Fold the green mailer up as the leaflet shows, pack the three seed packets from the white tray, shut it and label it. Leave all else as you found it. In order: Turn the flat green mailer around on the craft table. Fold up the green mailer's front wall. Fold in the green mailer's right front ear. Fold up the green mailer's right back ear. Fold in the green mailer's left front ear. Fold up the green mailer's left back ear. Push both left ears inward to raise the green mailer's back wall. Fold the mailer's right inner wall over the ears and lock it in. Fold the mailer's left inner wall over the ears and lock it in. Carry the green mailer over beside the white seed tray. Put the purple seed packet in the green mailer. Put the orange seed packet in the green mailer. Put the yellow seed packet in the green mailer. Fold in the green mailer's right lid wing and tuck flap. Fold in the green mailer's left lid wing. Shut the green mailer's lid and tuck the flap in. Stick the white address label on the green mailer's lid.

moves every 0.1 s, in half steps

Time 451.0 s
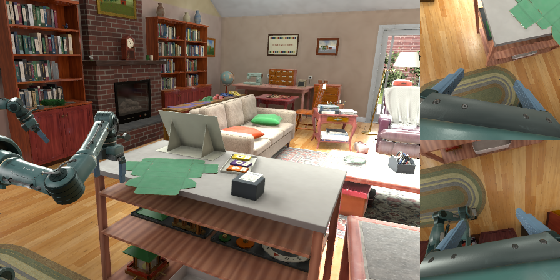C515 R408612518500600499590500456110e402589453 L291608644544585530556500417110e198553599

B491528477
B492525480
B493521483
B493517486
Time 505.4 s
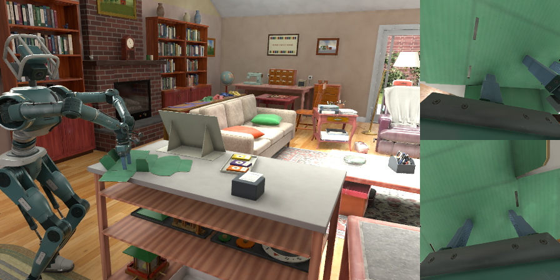C515 R386653667509600500498500400080e342562614 L377649697492597476500476403000e342568767

L540502570503500488500e482488537
L536498580511500485500
L534492578519500485500
L546488566525498485500
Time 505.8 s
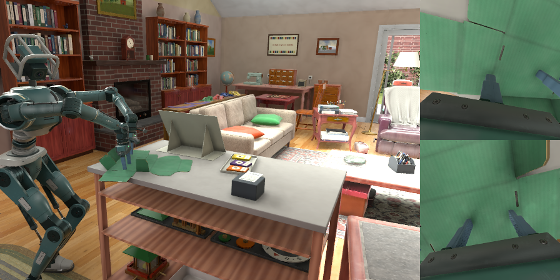C515 R386653667509600500498500400080e342562614 L384648713502599483497483401000e339565774

L561486553527498483500
L580492544521498483500e511486475
L594502543515498483500e514502471
L600510539507500484500e515516473
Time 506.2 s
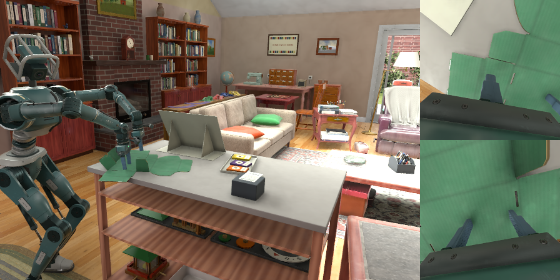C515 R386653667509600500498500400080e342562613 L399645723515599498498499400000e341562770

L596518533503500486500e513524473
L575524522499500488500
L549532513500500492500
L524532507
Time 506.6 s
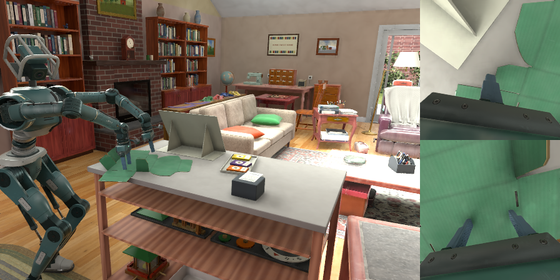C515 R386653667509600500498500400080e342562613 L415649729524597500498500400000e343568765

L510526499
L504516500
L504510500
hold
hold
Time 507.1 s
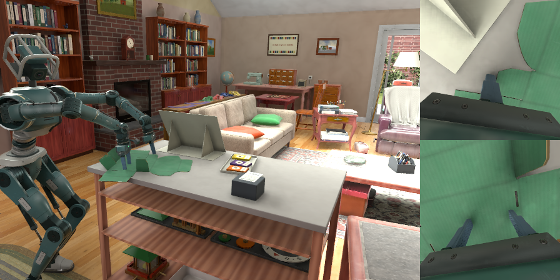C515 R386653667509600500498500400080e342562614 L415652729525597499498500400000e344570764

L490504499
L480502495
L485500491
L499502486
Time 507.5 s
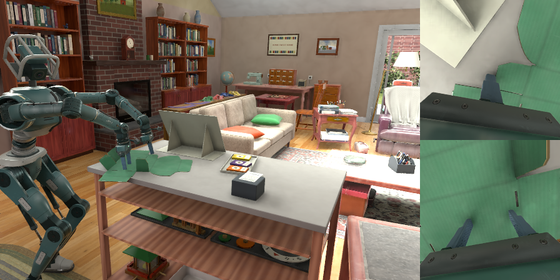C515 R386653667509600500498500400080e342562613 L412652728525597499498500400000e343568766

L503504488
L503504488
R500536500
hold
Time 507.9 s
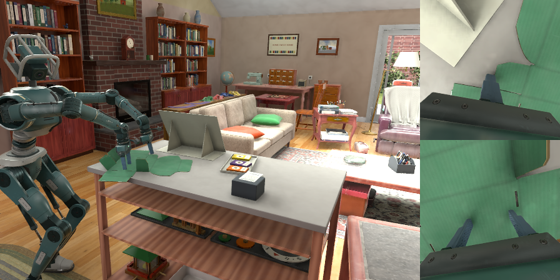C515 R386653667509600500498500400080e342562613 L412651727524597501499501400000e343568765

hold
L503506490
L504506492
L504504492
L503498490
L503492490
L503486488
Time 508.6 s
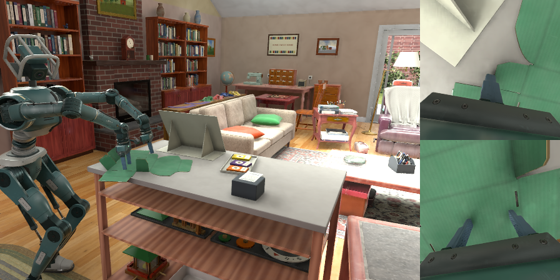C515 R386653667509600500498500400080e342562613 L412650727524597501498501400000e343568765

L503484486494500500500
L503484484490500501500
L503484488486500501500
L504484494484500501500e491490519
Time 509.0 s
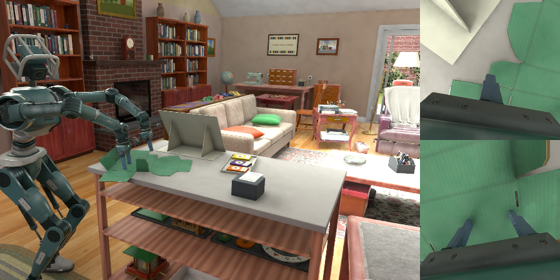C515 R386653667509600500498500400080e342562613 L412646724524597493498494400000e342567767

L504484492482500501500
L503484488478500501500
L503488484472500502500
L503490480468500502500
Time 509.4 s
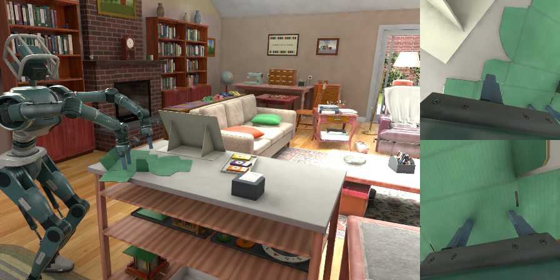C515 R386653667509600500498500400080e342562614 L412641722524594477498476403000e340567772

L502494472466500502500
L504498466468500502500
L504500462480500501500
L504502460492500500500
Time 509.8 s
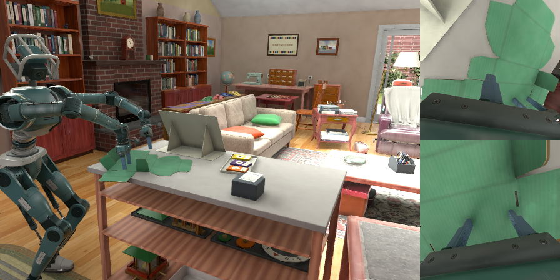C515 R386653667509600500498500400080e342562613 L412640715524588460499459409000e338572775

L502500458502500502500
L504496462510500501500
L504498462514500499500e520478461
L504506462514500499500e518478459
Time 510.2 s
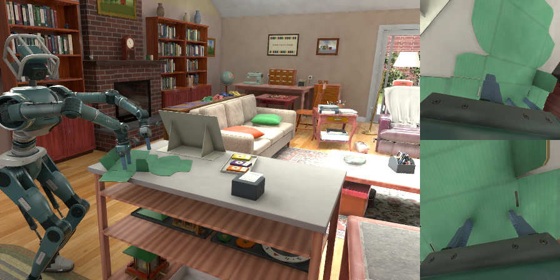C515 R386653667509600500498500400080e342562614 L412639706524591466498465406000e342569769

L504512462512500499500
L504518464512500501500
L504524466510500501500
L502530470506500502500
